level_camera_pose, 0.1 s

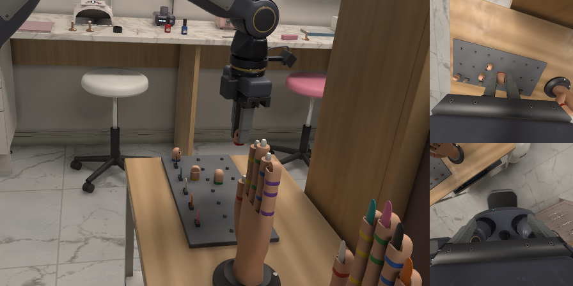R -202 50 373, 0 100 0, -18 0 -98, 110. L 81 358 846, 0 100 0, 40 0 -92, 18. Camera 493, 4 41 91, 100 -9 0
R449512343500600500482500402110 L520589462500600500540500408018

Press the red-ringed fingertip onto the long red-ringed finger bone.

L520582453500600500510500400000
